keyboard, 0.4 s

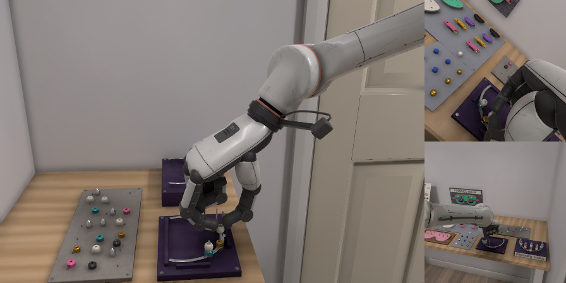R 15 392 613, -1 100 1, -97 -1 -25, 0, tips 24 52 155, 26 79 157, 9 63 89, -15 60 80, -31 60 72. Base. Camera 440, 0 36 93, 100 -1 0

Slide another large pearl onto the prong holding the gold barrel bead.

> f9
